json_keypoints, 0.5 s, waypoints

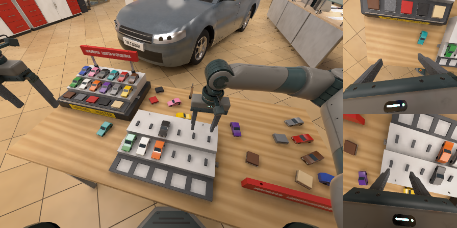R 478 -133 124, 0 1 -100, 15 99 1, 70. L 505 521 238, 0 0 -100, 0 -100 0, 128. Base. Head 0 48. Camera 134 2 597, 67 0 -75, 0 -100 0
{"right": {"points": [478.0, -134.0, 244.0, 470.7, -177.9, 123.7, 484.4, -88.6, 124.2]}, "left": {"points": [504.5, 520.9, 358.4, 504.9, 446.5, 238.7, 504.9, 594.5, 238.2]}, "base": [0.0, 0.0, 0.000], "head": [0.001, 0.837]}

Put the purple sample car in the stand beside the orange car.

{"right": {"points": [539.2, -312.9, 216.7, 535.8, -358.1, 96.8, 541.4, -267.9, 96.6]}, "left": {"points": [504.5, 520.4, 358.7, 504.8, 446.1, 238.9, 504.8, 594.1, 238.5]}, "base": [0.0, -0.1, 0.000], "head": [-0.002, 0.837]}
